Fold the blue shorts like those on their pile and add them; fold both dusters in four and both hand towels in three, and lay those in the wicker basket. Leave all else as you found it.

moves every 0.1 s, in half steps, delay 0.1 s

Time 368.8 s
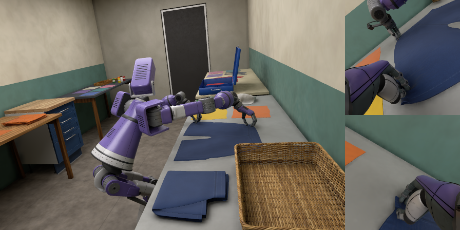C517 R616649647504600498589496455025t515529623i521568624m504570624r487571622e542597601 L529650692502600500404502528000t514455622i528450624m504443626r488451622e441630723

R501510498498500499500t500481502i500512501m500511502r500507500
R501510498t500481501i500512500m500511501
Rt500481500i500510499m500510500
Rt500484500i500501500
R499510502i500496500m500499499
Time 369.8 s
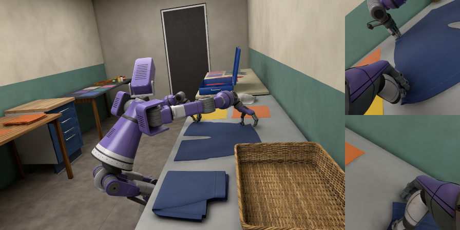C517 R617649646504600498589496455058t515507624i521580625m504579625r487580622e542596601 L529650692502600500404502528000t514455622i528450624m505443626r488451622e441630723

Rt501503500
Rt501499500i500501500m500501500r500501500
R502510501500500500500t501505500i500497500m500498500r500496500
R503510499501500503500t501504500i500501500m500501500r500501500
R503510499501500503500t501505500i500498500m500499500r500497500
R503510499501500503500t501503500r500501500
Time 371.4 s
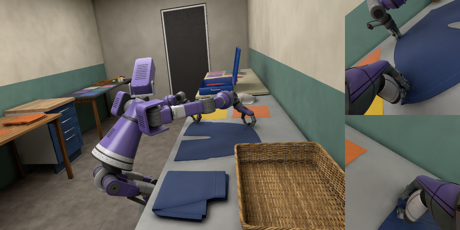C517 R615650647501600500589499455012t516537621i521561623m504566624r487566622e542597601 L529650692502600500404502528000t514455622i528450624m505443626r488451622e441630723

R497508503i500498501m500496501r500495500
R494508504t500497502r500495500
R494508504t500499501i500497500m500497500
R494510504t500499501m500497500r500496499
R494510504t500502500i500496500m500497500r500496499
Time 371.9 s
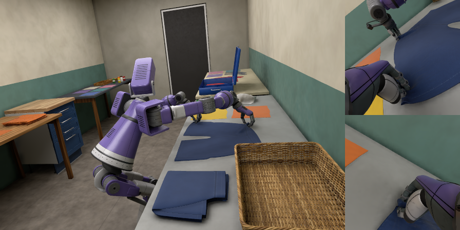C517 R614650648501600500589499455008t515538622i521559624m504562624r487560622e542596600 L529650692502600500404502528000t514455622i528450624m505443626r488451622e441630723

R494510504t500501500
R494510504t501507498i500493498m500496499r500497500
R494510504t501509498i500492498m500495499r500497500
R494508504t502510496i500491497
R494508504t502510497m500496499r500497500
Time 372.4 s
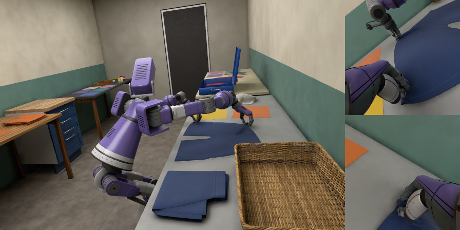C517 R613650648501600500589499455002t515540622i521557624m504558624r487556622e543596600 L529650692502600500404502528000t514455622i528450624m505443626r488451622e441630723

R494510504t502511496i499491497m501496498
R494510504
R494510504i499490497m500495499r500498500
R494510504
Rt502511496
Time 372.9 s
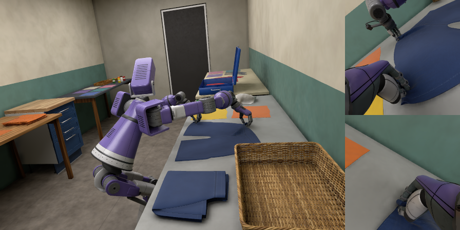C517 R611650649501600500589499455001t515540622i521556625m504556625r487554622e543596599 L529650692502600500404502528000t514455622i528450624m505443626r488451622e441630723

R497510503t502512496i499490496r501498500
Ri499489496m501495498
hold
Rt503513495r500498499
hold
R497510501
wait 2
R500506500 L500502500
R503502499499498502500 L501498498
R505496498 L500490496
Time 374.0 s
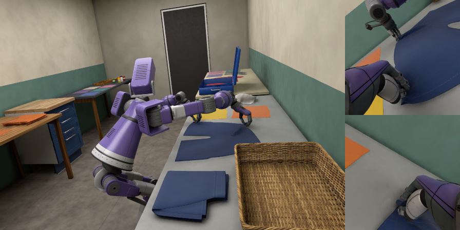C517 R611650649501600500589499455000t515540622i521556625m504555625r487552622e543596599 L529650692502600500404502528000t514455622i528450624m505443626r488451622e441630723

R509488495499496502500 L500480496
R512482492m500495498 L500474496501500503500t505474487m500513494
R513478491500496500500 L499474493
R512478492500496500500r500499500 L499474493
R510480493500496500500i499489496 L499478493t506475486
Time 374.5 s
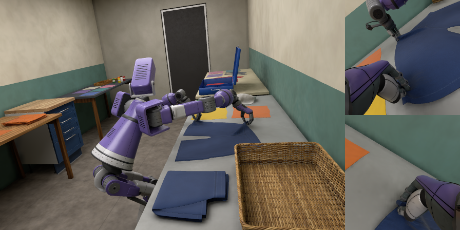C517 R614646647500600500591500458000t515540622i521555625m504555625r488551622e543594599 L529645691500600500404500528000t513454622i528450624m504443626r488451622e443628723

R508484497 L500484496499502502500t506474486r500501500
R505492498500498500500 L500490496
R503496499t502514495m500495498r500499500 L501494498
hold
Ri500489496
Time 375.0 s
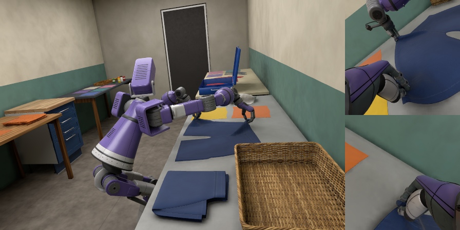C517 R615643647500600500592500460000t514540622i520555625m504555625r487551622e543593599 L529641689499600500404499529000t513454622i528450624m504443626r488452622e445626723

Rm500494498
Rt503515495
R501498498i499489496r500499500 L499498497
R501496498r500498500 L499492493
R502492496500498500500t502516494i499488495m501494497 L500482487500498500500
R502490496i499487495 L500474480
R503486493500498500500 L501466474501496498500
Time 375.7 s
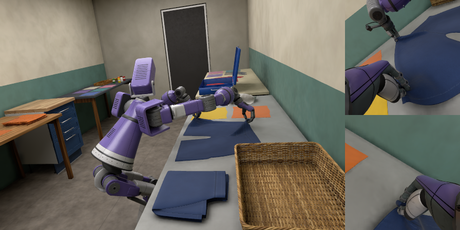C517 R615642646500600500592500460000t515540623i522555625m503554625r487550622e543592598 L528639688499600500404499528000t513454622i528450624m504443626r488452622e446625723

R502482492500498500500 L502458468
R502480492500496500500 L501456465500496500500
R502480492 L499454464
R502482490500498500500 L501454465500496500500
R502480490500498500500 L501454465
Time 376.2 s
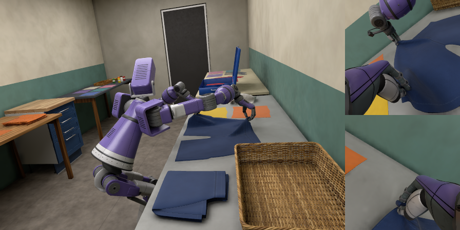C517 R616638644500600500593500463000t515540623i522554625m504554625r487549622e543590596 L529629680500600500403500525000t513454622i528450624m504443626r488452622e452620721

R504480491500496500500 L501454465500496500500
R503480493m501493497 L499454464500496500500
R502480492500496500500 L499454464
R502480492 L501458465500498500500
R503484493r500499499 L503462470500496500500
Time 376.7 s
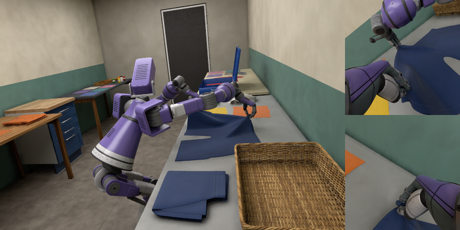C517 R617633642500600500594500465000t515540623i522554625m504554625r487549622e544588593 L529617671500600500402500522000t513454622i528450624m504443626r488452622e461612717

R502488495500498500500 L502470477
R502492496 L500480485
R501494498 L498486490
L499494497
hold
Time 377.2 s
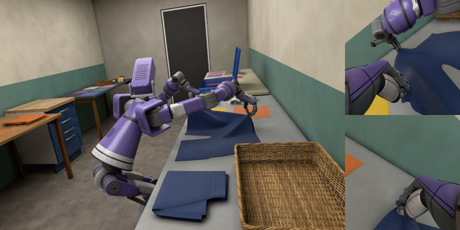C517 R617630640500600500594500466000t515540623i522554625m505554626r487549622e544586592 L529610665500600500402500520000t513454622i528450624m504443626r488452622e465607714

hold
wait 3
B499499500
B495495500
B490490500
B485485500
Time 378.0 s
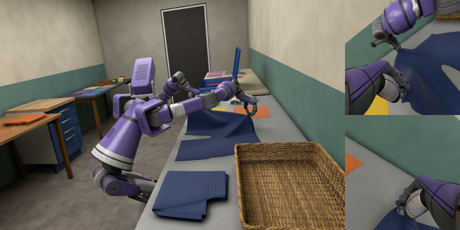C517 R617630639500600499594500466000t515540623i522554625m505554626r487549621e543586591 L529610664500600500402500520000t513454622i528450624m504443626r488452622e465607713

B479480500
B475476500
R499498497 B471472500
B468469500
B464466500
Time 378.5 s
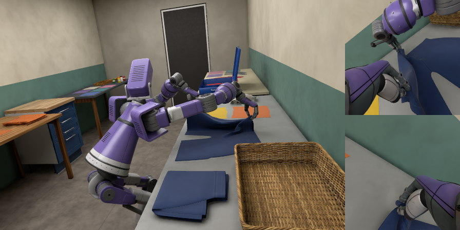C517 R613629619500600499594500466000t515540623i522554625m505554626r487549621e539586570 L525610644500600500402500520000t513454622i528450624m504443626r488452622e461607693

B462464499
B461462499
B461462500
B461462500
B462464500
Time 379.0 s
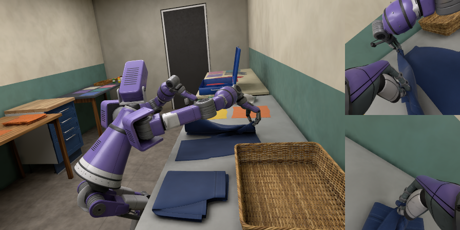C517 R608629594500600500594500466000t515540623i522554625m505554626r487549621e535586548 L520609618500600500402500520000t513454622i528450624m504443626r488452622e457607670

B463465500
B466467500
B470470500
B473473500
B477478500
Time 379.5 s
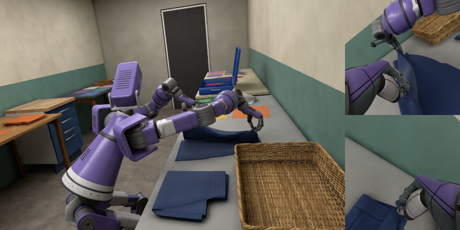C517 R603629569500600500594500466000t515540623i522554625m505554626r487549621e530586522 L515609594500600500402500520000t513454622i528450624m504443626r488452622e452607645

B481483500
B486487500
B493493500
B498497500
hold
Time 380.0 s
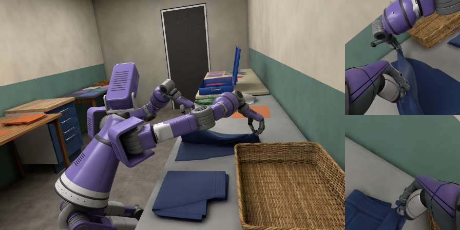C517 R601629559500600500594500466000t515540623i522554625m505554626r487548621e527586510 L512609583500600500402500520000t513454622i528450624m504443626r488452622e449607633

hold
hold
hold
hold
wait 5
R501496503503500499500 L499498502
